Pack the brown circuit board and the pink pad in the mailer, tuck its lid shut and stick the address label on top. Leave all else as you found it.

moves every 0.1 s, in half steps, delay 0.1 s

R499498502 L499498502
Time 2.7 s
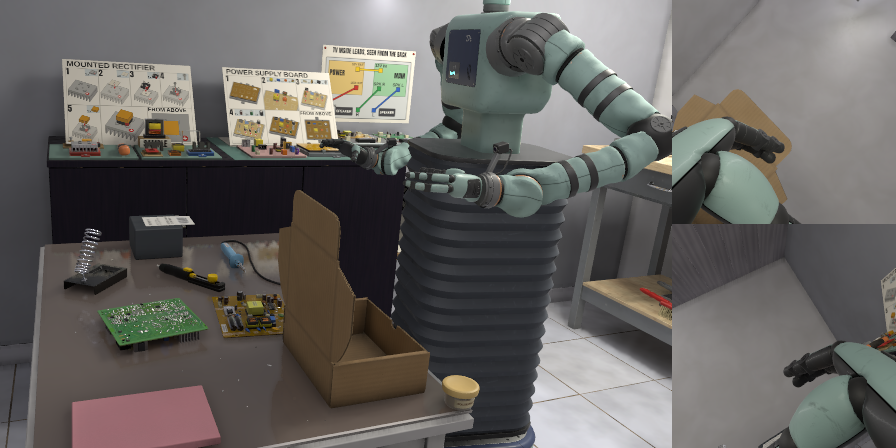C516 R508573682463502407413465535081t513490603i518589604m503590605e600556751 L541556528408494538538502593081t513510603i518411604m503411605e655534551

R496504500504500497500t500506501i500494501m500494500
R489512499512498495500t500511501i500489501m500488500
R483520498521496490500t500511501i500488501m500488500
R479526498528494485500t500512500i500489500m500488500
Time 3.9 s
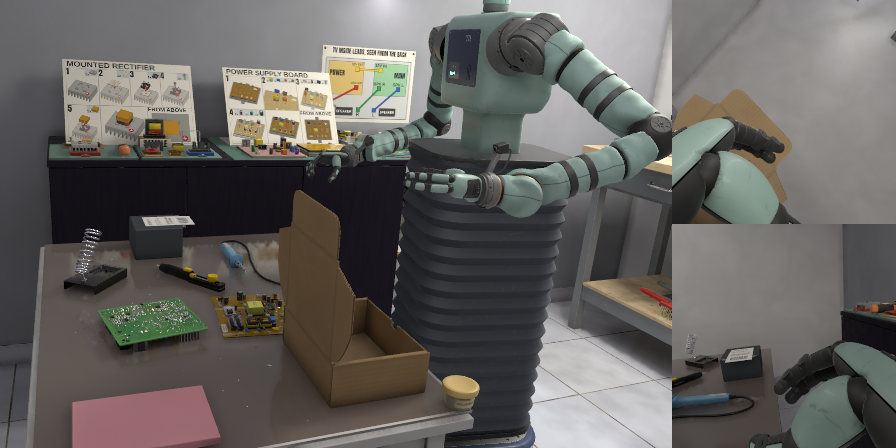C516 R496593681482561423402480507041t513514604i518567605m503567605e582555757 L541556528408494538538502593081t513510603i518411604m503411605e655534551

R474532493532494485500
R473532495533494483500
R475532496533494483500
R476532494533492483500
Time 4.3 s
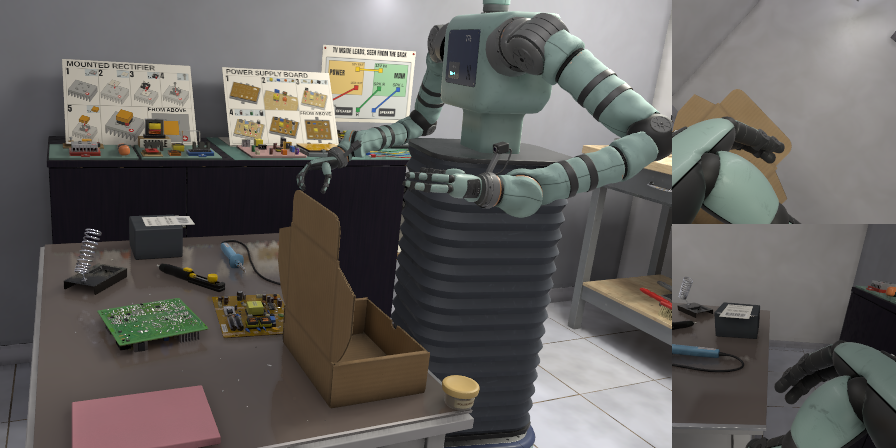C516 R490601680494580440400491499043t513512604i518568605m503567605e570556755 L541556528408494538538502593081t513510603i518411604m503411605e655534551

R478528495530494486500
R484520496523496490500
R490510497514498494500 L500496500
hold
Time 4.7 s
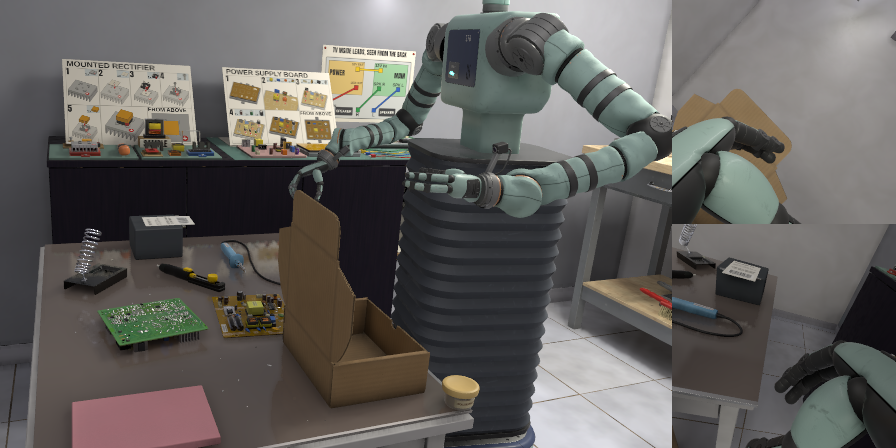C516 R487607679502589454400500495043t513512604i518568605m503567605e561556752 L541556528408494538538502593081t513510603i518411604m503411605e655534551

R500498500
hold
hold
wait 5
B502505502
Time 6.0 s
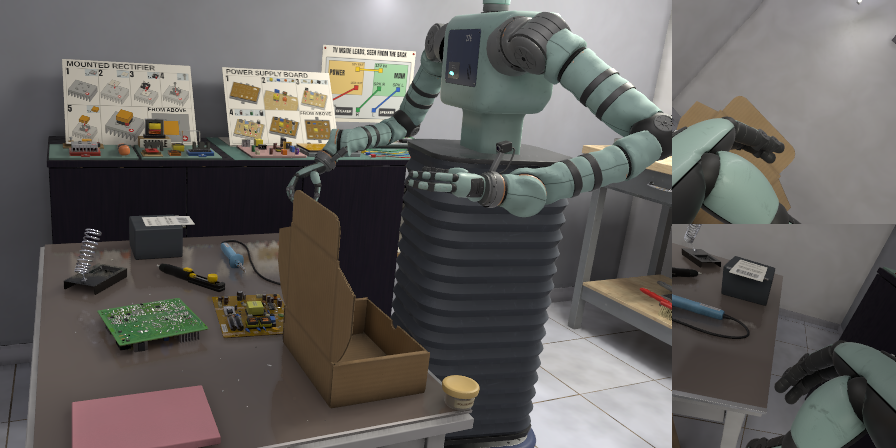C516 R486607673503589454400500493043t513512604i518568605m503567605e558557745 L542555523407494536536503593081t513510603i518411604m503411605e655534546

B519547518
B521552521
R500498500 B523556522
B524560523
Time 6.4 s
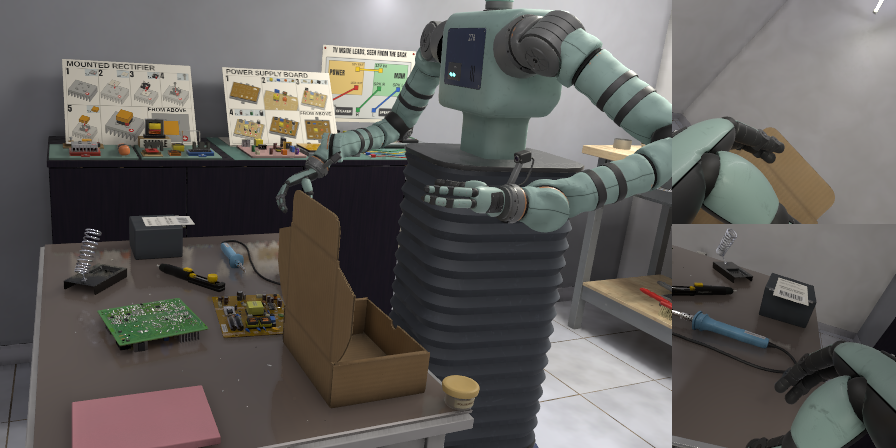C516 R480607640506589455401500487043t513512604i518568605m503567605e548556714 L546556494405494530530502595081t513510603i518411604m503411605e658534522

B524562524
B525562524
B525561523
B523559522
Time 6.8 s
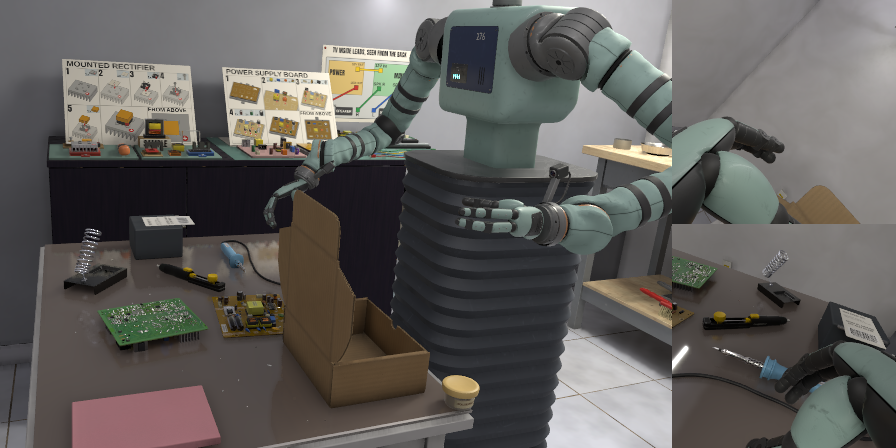C516 R477607602509589456402500480043t513512604i518568605m503567605e539556681 L554556461403494523523502597081t513510603i518411604m503411605e663534498

B522555521
B520549519
B517542517
B514535514
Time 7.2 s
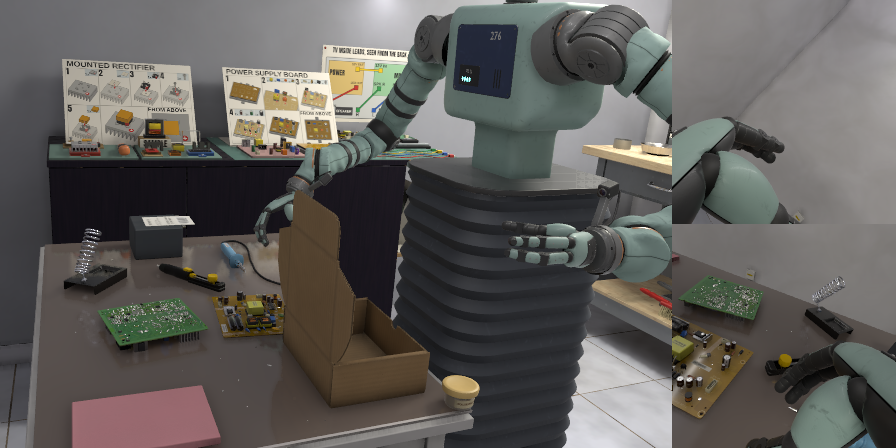C516 R477607572512589457403500474043t513512604i518568605m503567605e535556660 L561556436402494518518502598081t513510603i518411604m503411605e667534482

B512528511
B508519507
B504509503
hold
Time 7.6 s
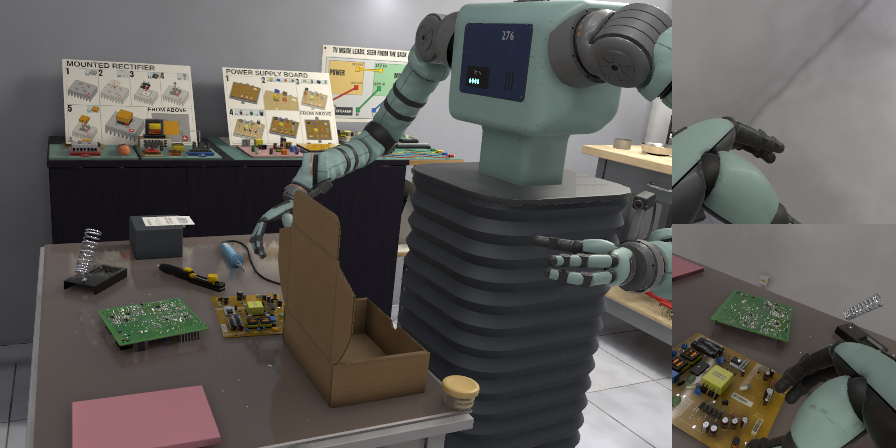C516 R477607554513589457404500471043t513512604i518568605m503567605e532556644 L566556421401494514514502599081t513510603i518411604m503411605e671534471

hold
hold
hold
hold
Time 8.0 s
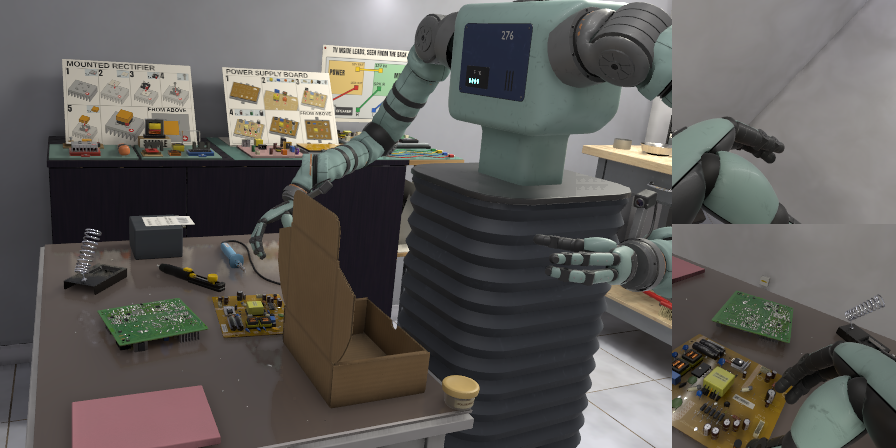C516 R477607555513589457404500471043t513512604i518568605m503567605e532556643 L566555422401494514514502599081t513510603i518411604m503411605e671534471

hold
hold
hold
R498500499
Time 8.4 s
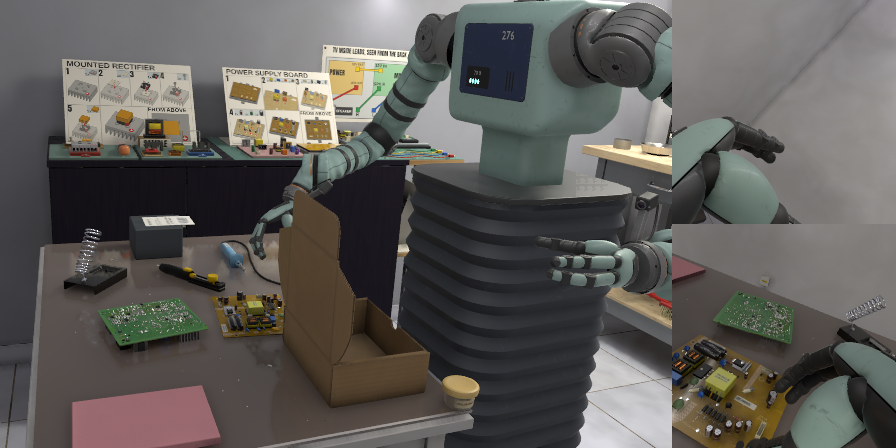C516 R477607555513589457404500471043t513512604i518568605m503567605e532556643 L566556421401494514514502599081t513510603i518411604m503411605e671534471

R491506482
R484514460
R477522439
R471530425
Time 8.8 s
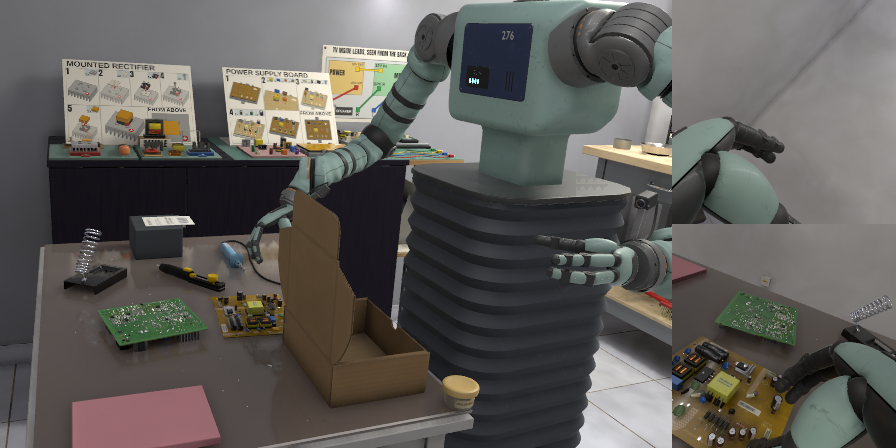C516 R476609550513589457404500471043t513512604i518568605m503567605e530558639 L566556422401494514514502599081t513510603i518411604m503411605e671534471

R473542421500500500500
R479548431
R490546454
R498540479
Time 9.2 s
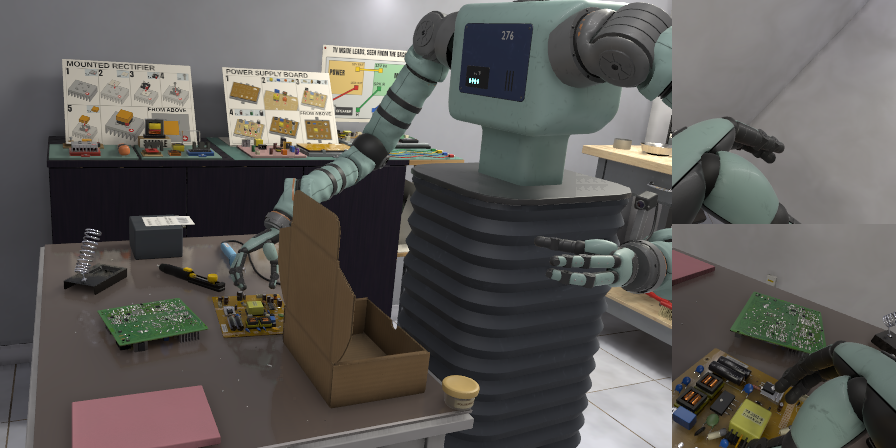C516 R470620533514589457404501471043t513512604i518568605m503567605e525562618 L566556421401494514514502599081t513510603i518411604m503411605e671534471

R503530495
R502518501
hold
R499500502
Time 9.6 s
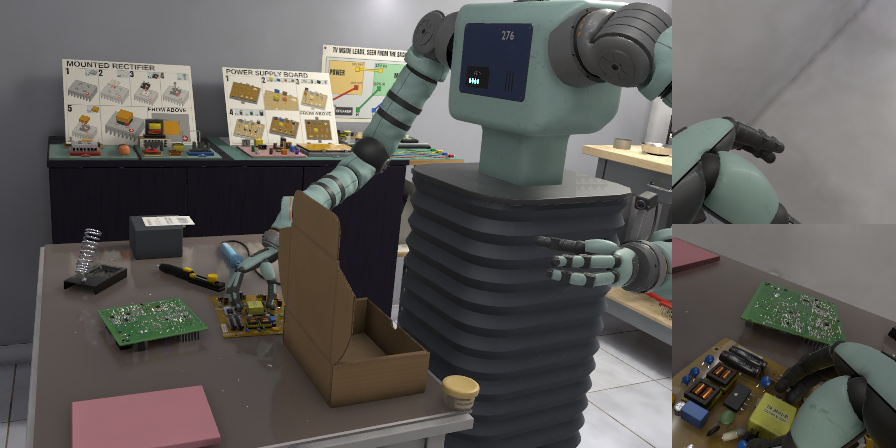C516 R470626531513589457404500471043t513512604i518568605m503567605e525563615 L566556421401494514514502599081t513510603i518411604m503411605e671534471

hold
hold
Rt500503500i500497500m500498501
Rt500505500i500495500m500496500
hold
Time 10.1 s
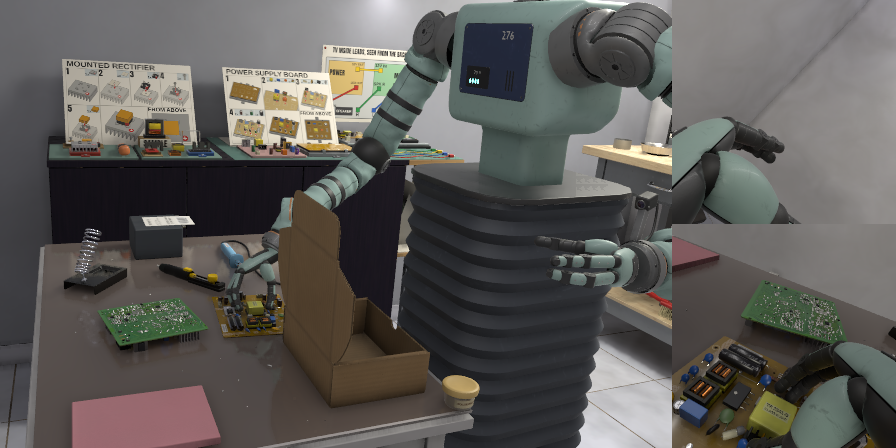C516 R470626531513589457404500471041t513513604i518566605m504566605e525563615 L566556421401494514514502599081t513510603i518411604m503411605e671534471

Rt500504500i500495500m500495500
Rt500504500i500495500m500496500
Rt500499500i500495500m500496500
Ri500495500m500495500
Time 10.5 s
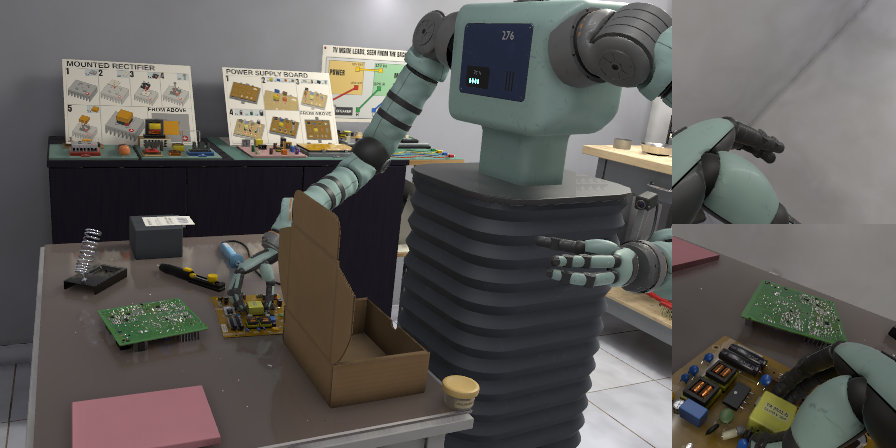C516 R470626531513589457404500471030t513517604i518559605m504561605e525563615 L566556421401494514514502599081t513510603i518411604m503411605e671534471

Ri500495500
Ri500495500m500496500
Ri500495500m500501500
Rt500506499i500497499m500499499
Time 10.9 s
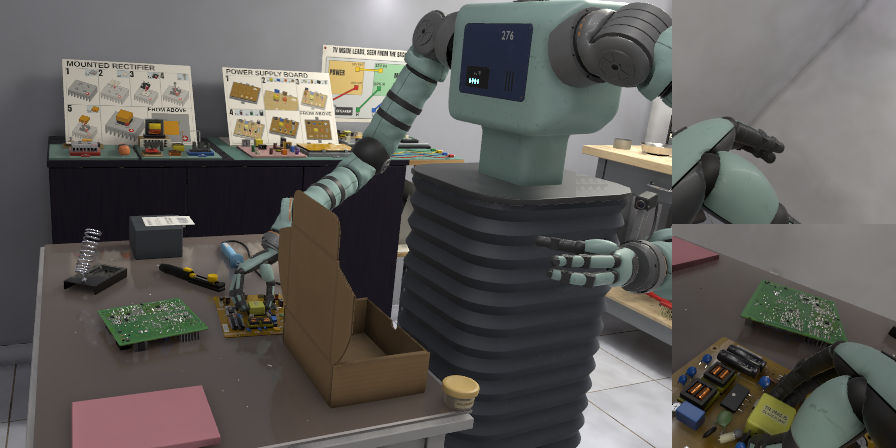C516 R470626531513589457404500471029t513515604i518555605m504557605e525563615 L566556421401494514514502599081t513510603i518411604m503411605e671534471

Rt501515497i500493497m500497498
R502496501t501521495i499489496m500494498
R500490500
R499478502i499487496m500494499
R500460504t503519496
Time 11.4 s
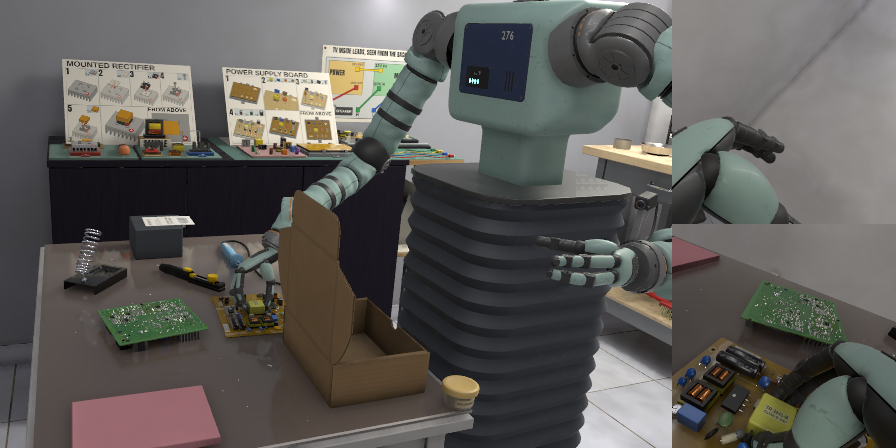C516 R470624531513589457404500471025t512518604i517555605m504556604e525563616 L566556421401494514514502599081t513510603i518411604m503411605e671534471

R507448508500498500500i500486496
R529448531506496501500t504522494i500485495m500494498
R554454552515492501500t503525492i500483494m500493498e523496564
R570456552521490502500t504527491i499482493m500493497e528496559
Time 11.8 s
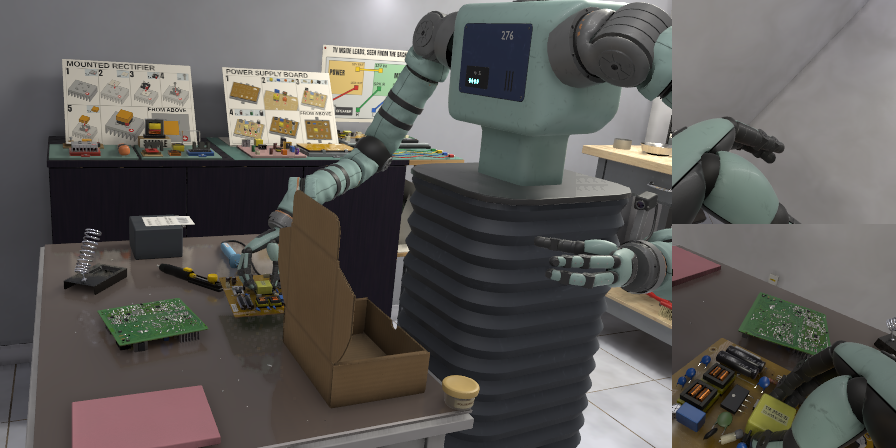C516 R474615536514591461405501469024t512518605i518554605m504555604e527563622 L566556421401494514514502599081t513510603i518411604m503411605e671534471

R579454538523488503500e530500542
R579444512521488502500e526506515
R574434482519490503500e520512483
R567432458515492501500
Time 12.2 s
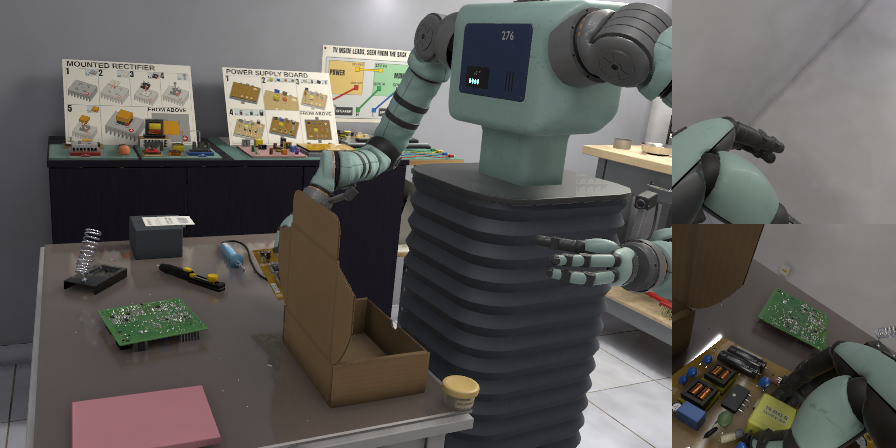C516 R493602541513597479408504461024t513518605i516554605m504555604e534564629 L566556422401494514514502599081t513510603i518411604m503411605e671534471

R560436441511492501500
R555448427506494501500
R553464419503494499500
R547488414496496498500e490504427
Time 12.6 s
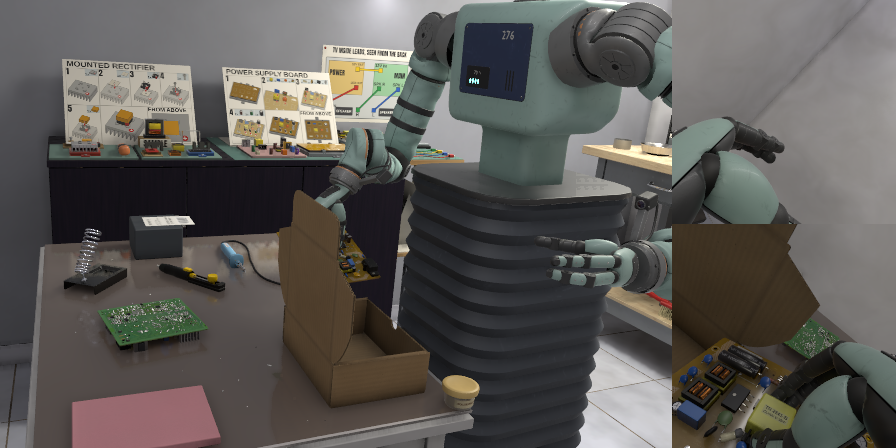C516 R504592528513598485410506458024t513518605i516554605m504555604e537567617 L566556421401494514514502599081t513510603i518411604m503411605e671534471

R539508412492498498500e457488444
R530524412487500495500e456484450
R522534413480502494500e478488451
R521536412476504494500e495494453
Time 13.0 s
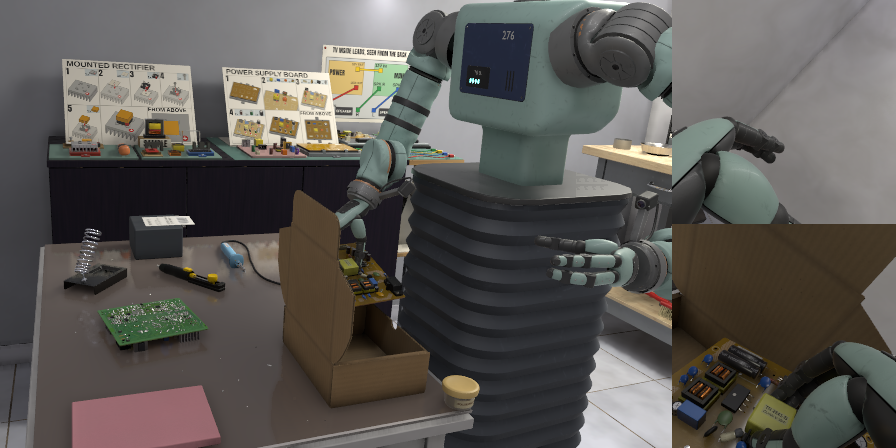C516 R512596508515596478410505457024t513518605i516554605m504555604e532566603 L566556421401494514514502599081t513510603i518411604m503411605e671534471

R519532415473504495500e501494454
R512522432476504494500e501494462
R507512452480504494500
R504504475487502498500
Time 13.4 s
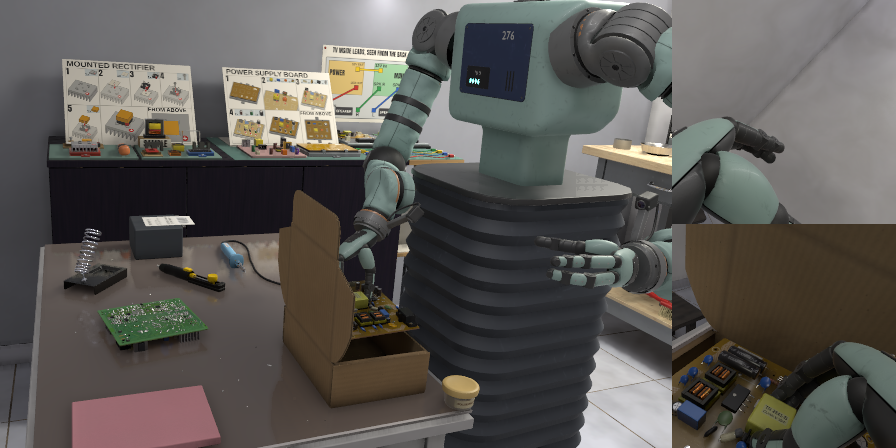C516 R516603489518590461409501459024t513518605i516554605m504555604e532564591 L566556421401494514514502599081t513510603i518411604m503411605e671534471

hold
Rt502526491
R498498504498500499500
hold
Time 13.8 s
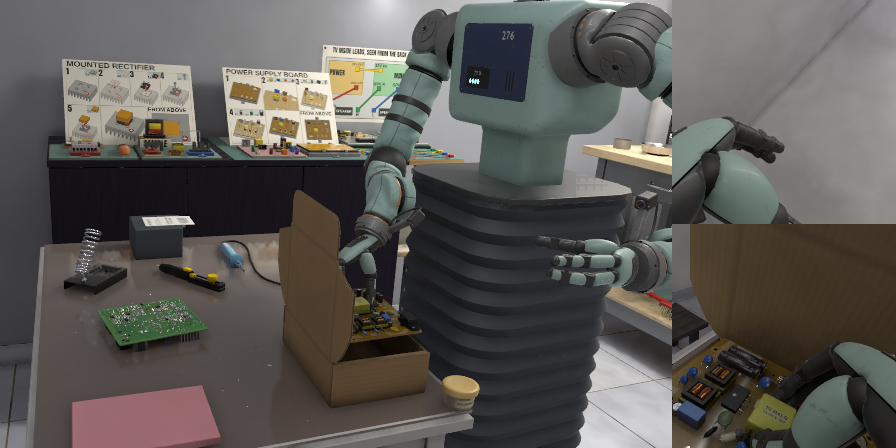C516 R516603488518589459409500459024t512518605i516554605m504555604e532564590 L566556421401494514514502599081t513510603i518411604m503411605e671534471

hold
R495508497498504499500
R492524494497506501500
R493538496497504501500
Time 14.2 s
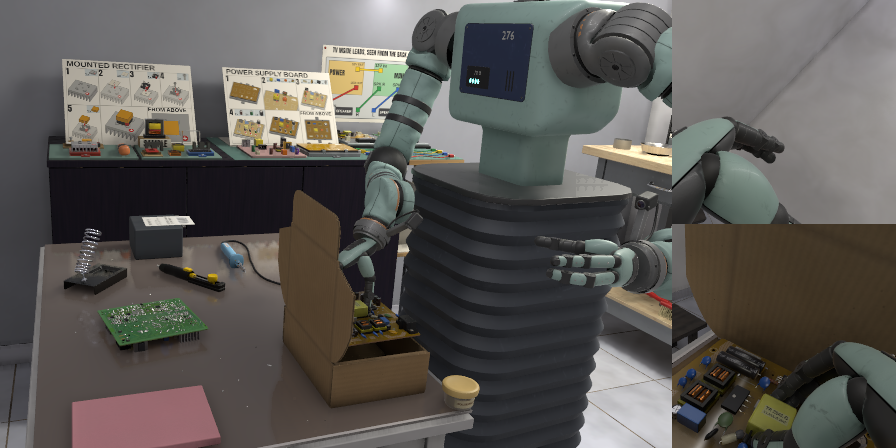C516 R515606486517589457408500462024t512518604i516554605m504555604e533564589 L566556421401494514514502599081t513510603i518411604m503411605e671534471

R496548500
R499552502
R499552502e500496487
R499542502e497496487
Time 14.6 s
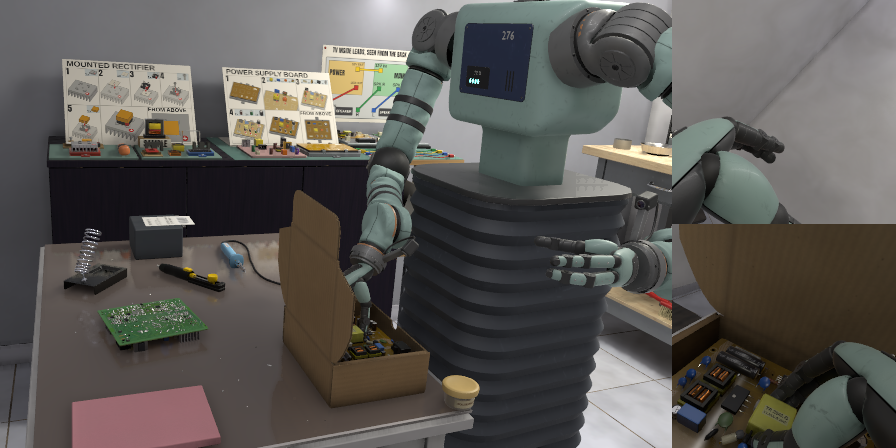C516 R514618486517588457407499462024t512518604i516554605m504555604e533564587 L566556421401494514514502599081t513510603i518411604m503411605e671534471

R498530504e501498489
R500520504e504498493
R501514503e504498493
R502508501e501500494
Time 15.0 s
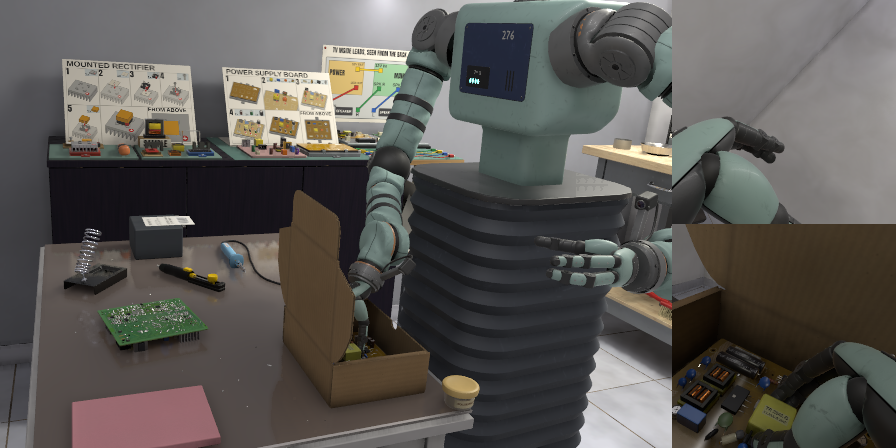C516 R514624486517588457407499462024t512518604i516554605m504555604e534563585 L566556421401494514514502599081t513510603i518411604m503411605e671534471

R501504503
hold
hold
hold
R499500502t502514497i501491497m500496499 L488498501493504501500t500495501i500505501m500506500
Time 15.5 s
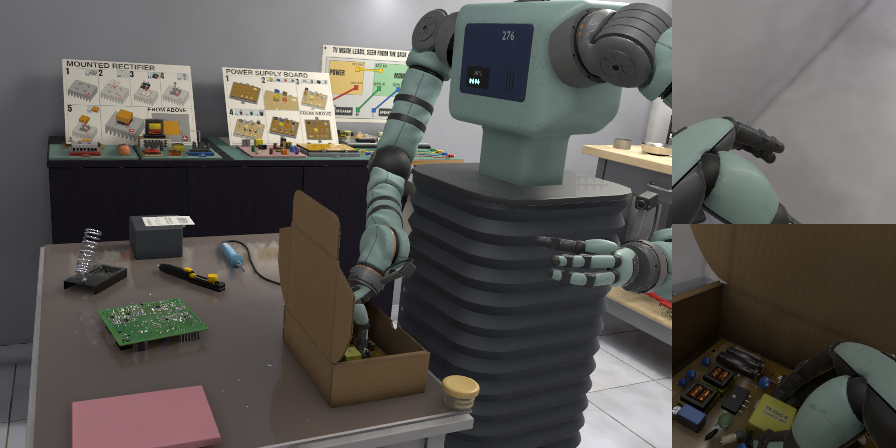C516 R514625486517588457407499462024t512518604i516554605m504555604e534564585 L566556421401494514514502599081t513510603i518411604m503411605e671534471

Rt499500500i500499500m500499500 L475498501485508499500t500489501i500511501m500511500
Rt500499500i500501500m500501500 L465498498477510497500t500489501i500512501m500512500
Rt500498500i499502500m500502500 L461498498471512499500t500488500i500511500m500512500
Rt500498500i499502500m500503500 L458500499471514499500t500489500i500511500m500512500
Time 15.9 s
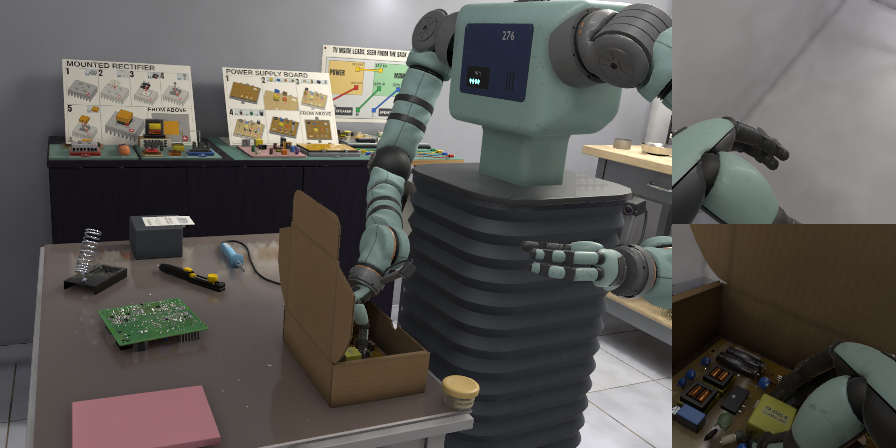C516 R514625486517588457407499462027t512516605i517556606m504556604e534564585 L559556421403497522522518596063t513498605i518424606m503423605e666535464

Rt500498500i499503500m500504500 L456498498470514498500t500497500i500501500m500501500
Rt500494500i500508500m500510501 L454498497470514498500t501485499i500509499m500505499
Rt501497500i501508500m500512501 L456498498470514498500t500496500i500503500m500504500
L456496498470514498500t500491500i500506500m500505500
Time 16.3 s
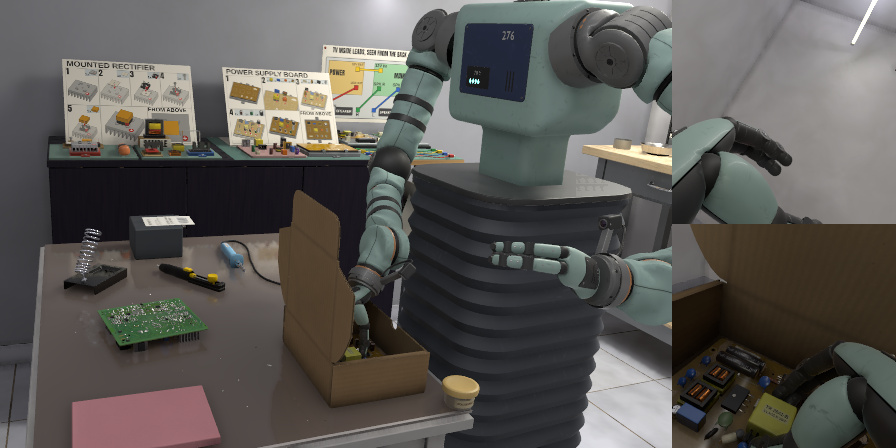C516 R514625486517588457407499462039t512512605i516563606m504564605e534564585 L549557420406505533532539586043t513487604i518433605m504430605e657536455

R499496502t501501500i501502500m499507501 L456496498470514498500t501481496i500513498m500510499
R499484502 L456498498470514498500t500502500i500499500m500501500
R501470503t500498500i501503500m499504500 L455498500470514498500i500496500m500499500
R498456508t500492500i501509500m500507500 L457498500470512498500
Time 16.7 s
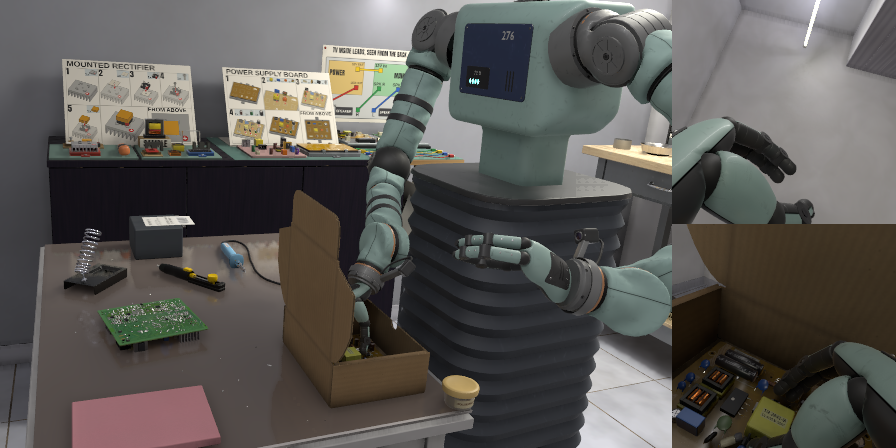C516 R514623486517588457407499462042t512513605i517565606m503570605e534564585 L541557420409513540540556573031t513480604i518438605m504436605e649536448

R494444515t500487500i500514500m500511500 L457496500470512498500
R492426525t500487500i500513500m500508500e486504536 L457496500470514498500
R489416535e484502544 L457496500468514497500
R484430557494500499500e487506565 L458496499471514496500
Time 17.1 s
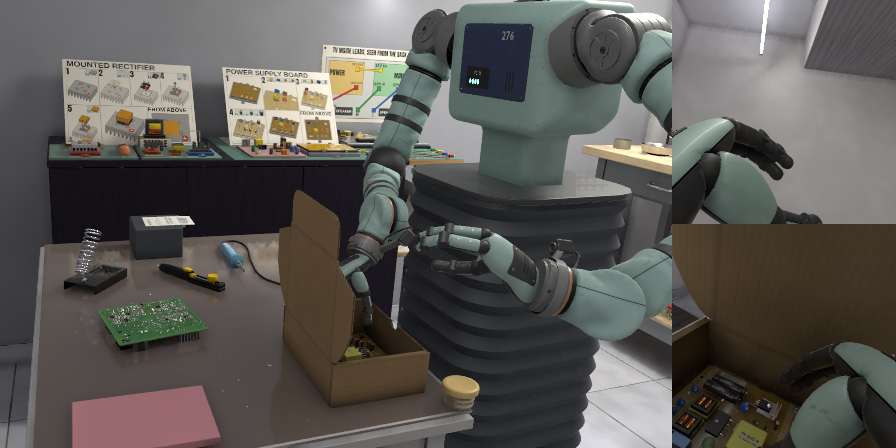C516 R513610490517588457407499462067t512500605i518579606m503580605e532565592 L531558419414523545547570553043t513488605i518432605m503433605e639536442

R479452579488502501500e490506589 L458498499471514496500
R472468594485502503500e490500603 L457496500470514498500
R467474595481502502500e489490609 L456494502470514498500
R459478593479502501500e489480605 L455496500470512498500
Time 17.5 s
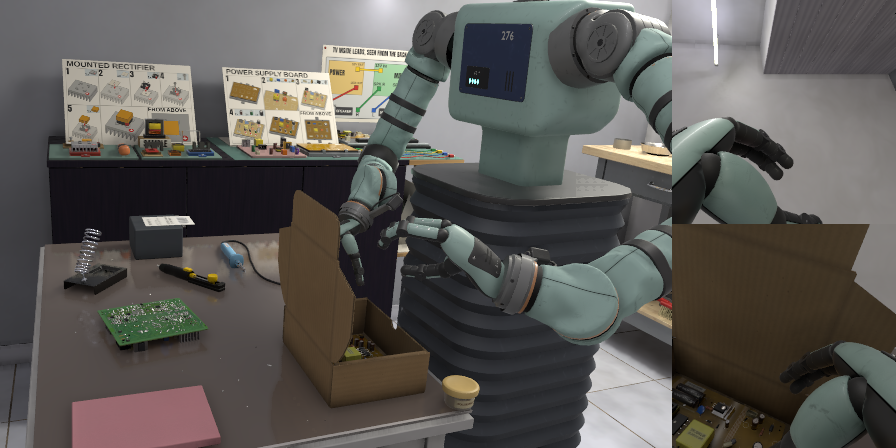C516 R507600507516584448407495464071t512497605i518581606m503581605e529565610 L521559419419535547552579531043t513488605i518432605m503433605e627534437

R451478587477502502500e487472599 L455498500470512498500
R436476573477502502500e480466582 L457498500468514497500
R422476556475502501500e473466561 L457496500468514497500
R411472533475502501500e465466534 L455496500470514498500
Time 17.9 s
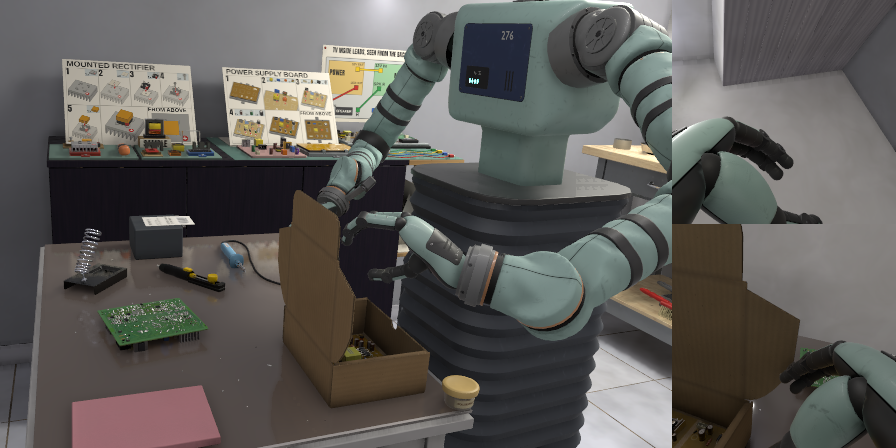C516 R492594525514573433406488467071t512497605i518581606m503581605e525558634 L510559419425549545555583502043t513488605i518432605m503433605e611531433

R407470511478502500500e454470506 L457498500470514498500
R409470489482500500500e446472483 L457496500470514498500
R410472474486498502500e440472467 L457496500470512498500
R411474468487498500500e440470456 L458496499470512498500
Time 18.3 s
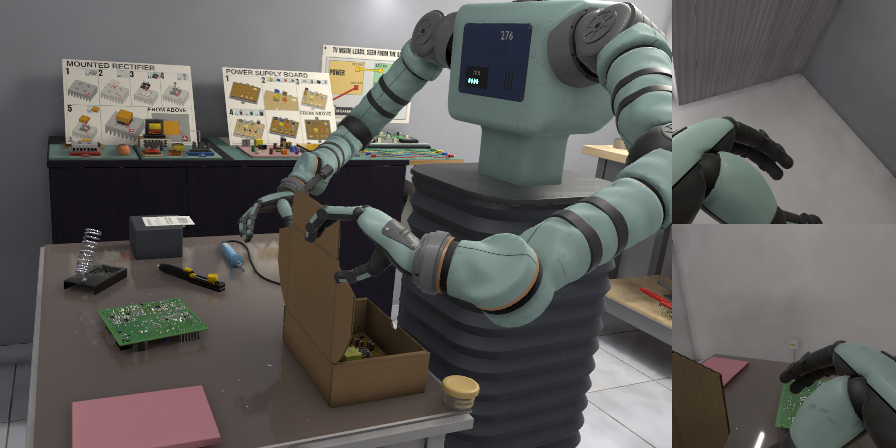C516 R472588523514563423407483469071t512497605i518581606m503581605e513551632 L500560418430559540555580477043t513488605i518432605m503433605e598528432

R413476464488498501500e439466448 L457498500469514500500
R412478461490498502500 L459498501469514500500
R415482463491498500500 L461496502470512498500
R430486471494498499500 L467496503477510497500
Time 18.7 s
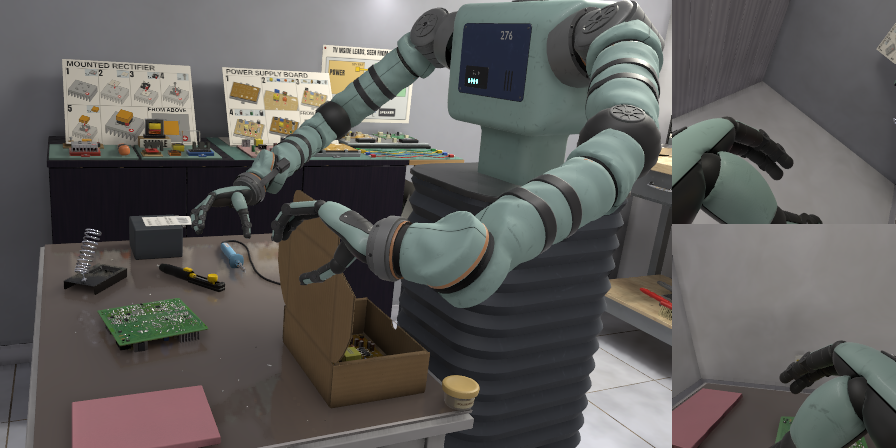C516 R452583514516556419407480468071t512497605i518581606m503581605e499543619 L491561418435568533552572454043t513488605i518432605m503433605e582523434

R449490481496500500500 L476496503483508498500
R475494492 L487494503489504499500
hold
hold
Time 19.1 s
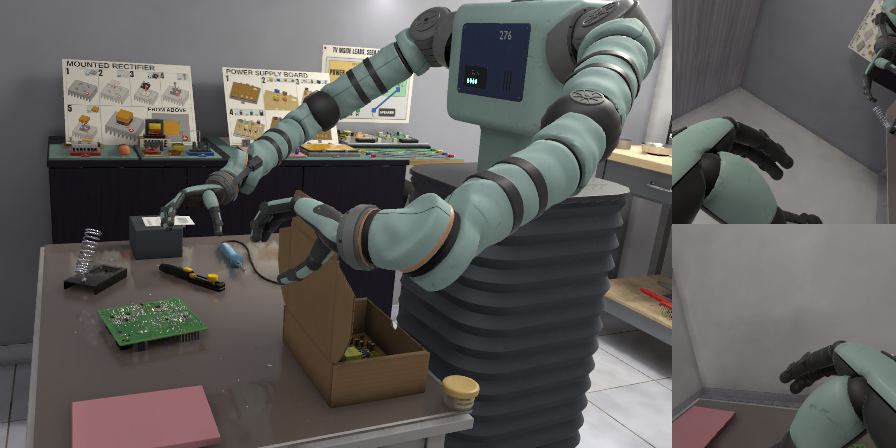C516 R444582511517554418407480468071t512497605i518581606m503581605e495539613 L487561417436571529550567446043t513488605i518432605m503433605e575521436

R504496502500500500500
hold
hold
hold
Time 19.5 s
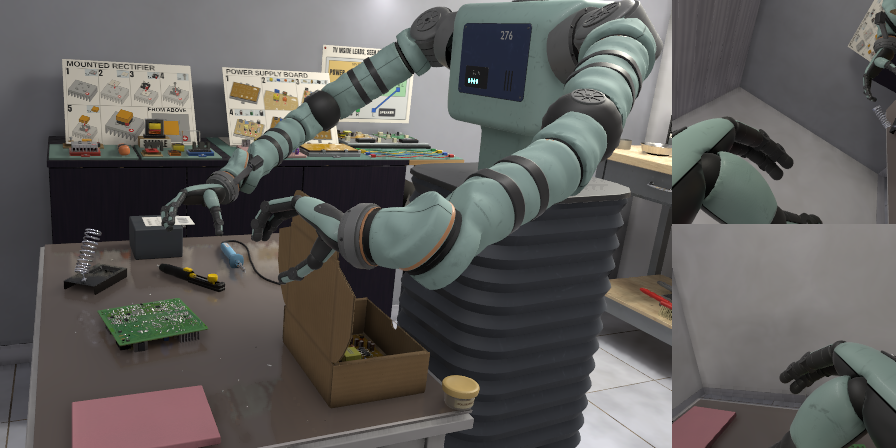C516 R445582511517554418407480468071t512497605i518581606m503581605e495539613 L487561417436571529551567446043t513488605i518432605m503433605e575521436

hold
hold
R504496505
hold
hold
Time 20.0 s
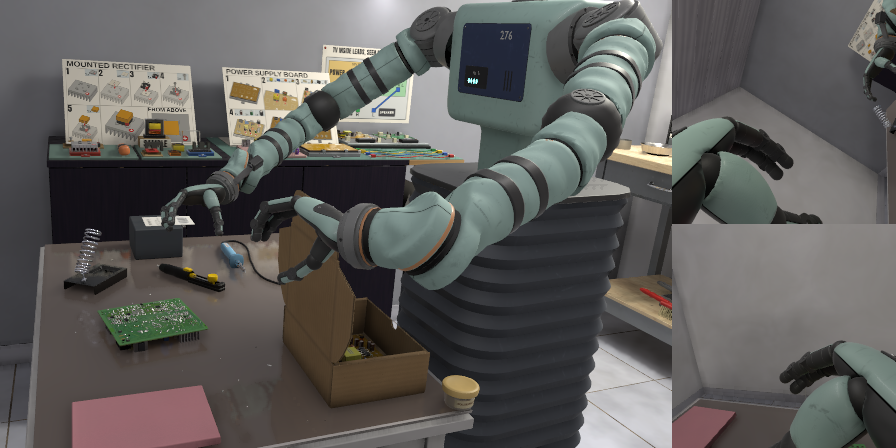C516 R445582511517554418407480468071t512497605i518581606m503581605e495539614 L487561417436571529551567446043t513488605i518432605m503433605e575521436

hold
R502496501
hold
Re496502500 L503494504e505506496
Le511508492
R501496503e493508505 Le512510490
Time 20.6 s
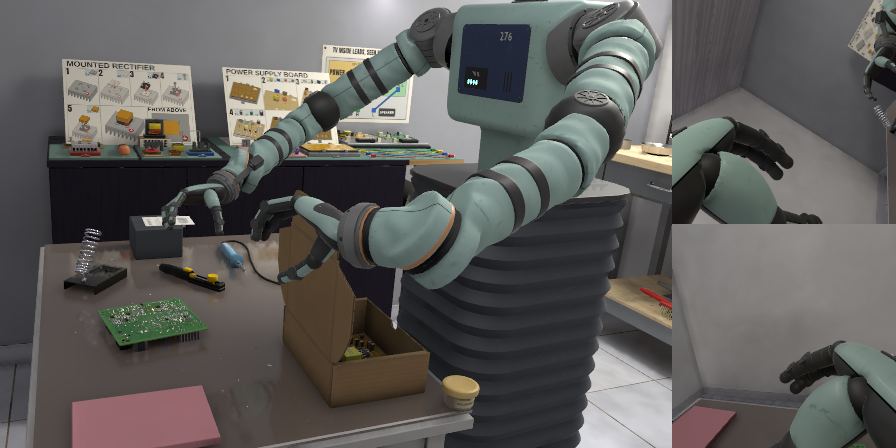C516 R445582511517554418407480468071t512497605i518581606m503581605e495539614 L487561417436571529551567446043t513488605i518432605m503433605e576521436

Re493508505 Le513510489
Re490510506 L503494504e513512489
R502494501e489512508 Le514514487
Re489514508 Le514516487
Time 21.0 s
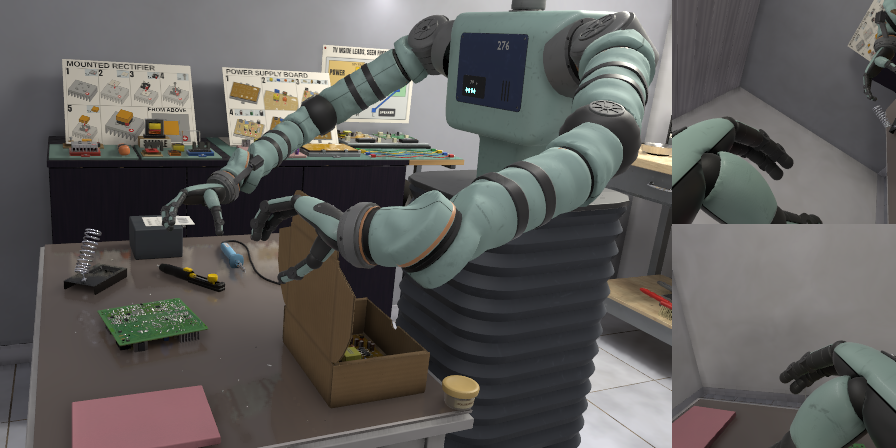C516 R445582511517554418407480468071t512497605i518581606m503581605e494541616 L487560417437572529551567446043t513488605i518432605m503433605e580524433

Re486514509 L503494504e514518487
Re486514511 Le512518486
Re486518511 Le513520484
Re483518511 Le513520484
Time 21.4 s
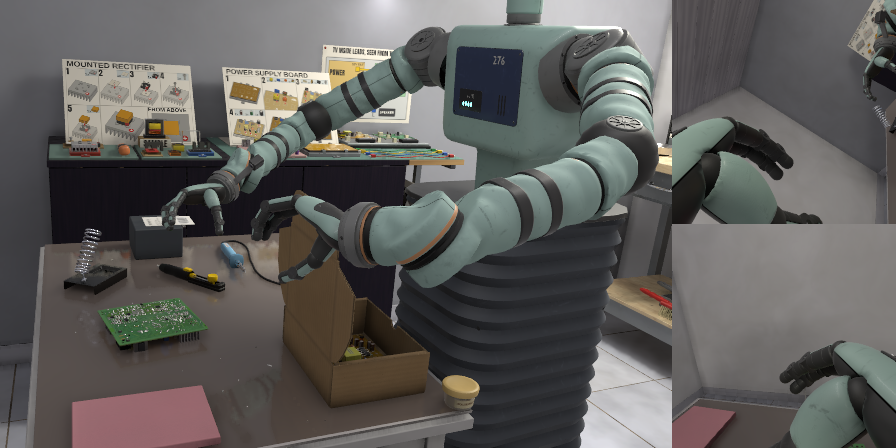C516 R445582511516554418407480468071t512497605i518581606m503581605e491545618 L487560417437572529551567446043t513488605i518432605m503433605e584528429

Re483518511 Le511520483
Re481520511 Le510522485
R501494503e481520511 Le510524485
Re481520511 L503494504e508522484
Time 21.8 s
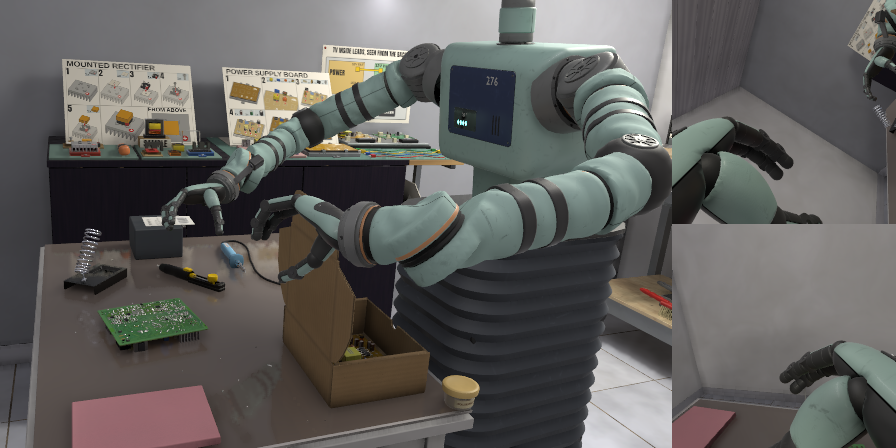C516 R445582511516554418407480468071t512497605i518581606m503581605e487551622 L487560418437572529551567446043t513488605i518432605m503433605e588533424

Re479520510 Le507522486
Re480520508 Le505522487
Re480520508 Le504522488
R504494502e480520508 Le502522487
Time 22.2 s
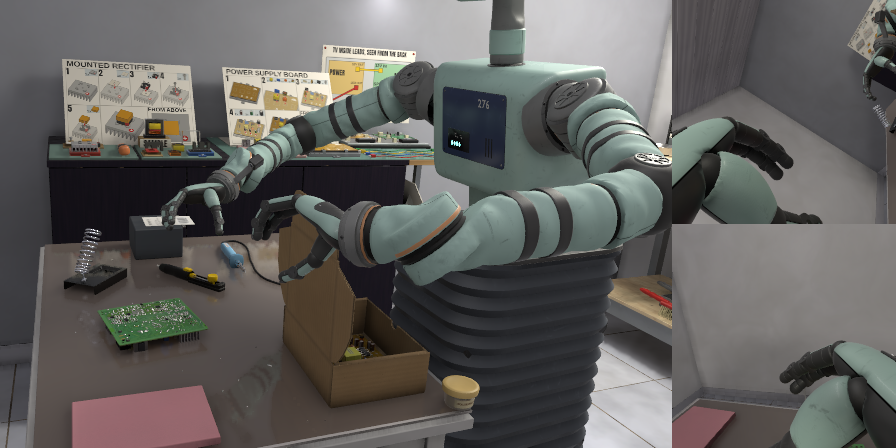C516 R445582511516554418407480468071t512497605i518581606m503581605e483556625 L487560418436572529551567446043t513488605i518432605m503433605e591538421

Re478520507 Le502522487
Re478520504 Le502524487
Re478520504 L502494501e501524489
Re478520504 Le499524488
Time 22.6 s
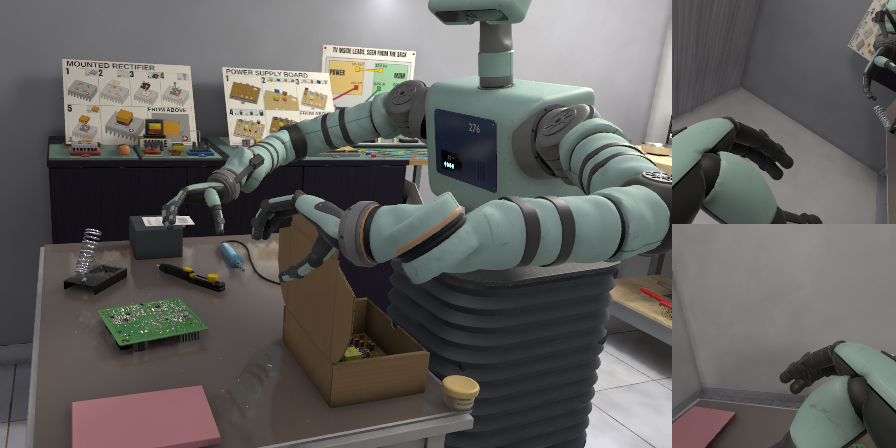C516 R445582511516554418407480468071t512497605i518581606m503581605e478561627 L487560417436572529551567446043t513488605i518432605m503433605e592542418

Re479520502 Le498524490
Re479520502 Le498524490
Re479520502 Le498526490
Re478520500 Le496528491
